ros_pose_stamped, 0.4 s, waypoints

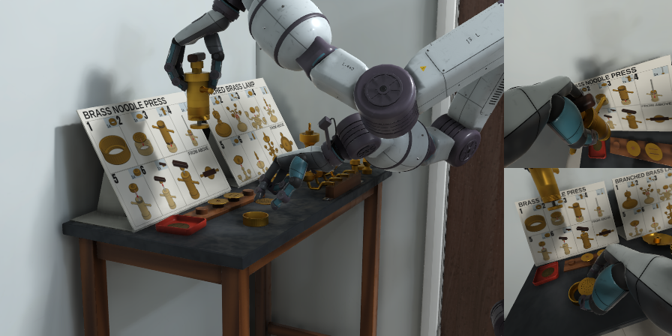R 662 105 53, 50 46 -74, 68 -74 0, 26, tips 22 29 153, 22 96 154, 9 56 79. L 837 77 320, 0 0 -100, -100 -9 0, 43, tips 21 -22 153, 30 -86 155, 6 -85 154. Camera 458 1671 480, 15 -96 -22, -99 -15 0
right_pose: {position: {x: 0.6619, y: 0.1053, z: 0.0531}, orientation: {x: -0.869, y: -0.338, z: -0.338, w: 0.132}}
right_gripper: {position: 0.0265}
right_thumb: {thumb_x: 0.0218, thumb_y: 0.0290, thumb_z: 0.1527}
right_index: {index_x: 0.0218, index_y: 0.0956, index_z: 0.1544}
right_middle: {middle_x: 0.0087, middle_y: 0.0562, middle_z: 0.0788}
left_pose: {position: {x: 0.8372, y: 0.0768, z: 0.3201}, orientation: {x: 0.739, y: -0.674, z: 0.002, w: 0.000}}
left_gripper: {position: 0.0430}
left_thumb: {thumb_x: 0.0214, thumb_y: -0.0221, thumb_z: 0.1532}
left_index: {index_x: 0.0297, index_y: -0.0863, index_z: 0.1548}
left_middle: {middle_x: 0.0055, middle_y: -0.0847, middle_z: 0.1540}

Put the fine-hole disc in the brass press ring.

right_pose: {position: {x: 0.6773, y: 0.1224, z: 0.0495}, orientation: {x: -0.868, y: -0.338, z: -0.338, w: 0.132}}
right_gripper: {position: 0.0111}
right_thumb: {thumb_x: 0.0221, thumb_y: 0.0367, thumb_z: 0.1512}
right_index: {index_x: 0.0225, index_y: 0.0884, index_z: 0.1535}
right_middle: {middle_x: 0.0087, middle_y: 0.0563, middle_z: 0.0789}
left_pose: {position: {x: 0.8365, y: 0.0770, z: 0.3231}, orientation: {x: 0.739, y: -0.674, z: 0.002, w: 0.000}}
left_gripper: {position: 0.0282}
left_thumb: {thumb_x: 0.0236, thumb_y: -0.0501, thumb_z: 0.1471}
left_index: {index_x: 0.0293, index_y: -0.0667, index_z: 0.1496}
left_middle: {middle_x: 0.0067, middle_y: -0.0719, middle_z: 0.1492}
